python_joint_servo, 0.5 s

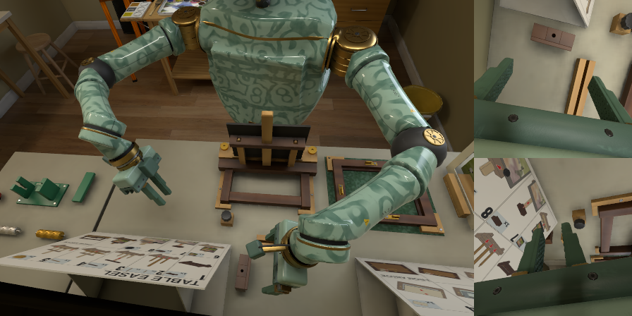R joints 94 36 -78 90 123 -88 -23, 563 -98 1017, 12 45 -89, -97 -15 -20, 24. L joints 92 38 -76 74 126 -97 -11, 611 199 989, 10 -35 -93, -97 -26 0, 100. Torso joints 292. Base. Camera 750 229 1584, -51 -28 -81, -38 92 -8
right.servo_j([1.649, 0.630, -1.353, 1.575, 2.139, -1.538, -0.399])
right.gripper.move(0.024)
left.servo_j([1.613, 0.666, -1.328, 1.295, 2.191, -1.699, -0.183])
left.gripper.move(0.100)
torso.move(0.292)
base.move(0.000, 0.000, 0.000)

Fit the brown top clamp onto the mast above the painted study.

left.servo_j([1.582, 0.514, -1.328, 1.134, 2.127, -1.653, -0.235])
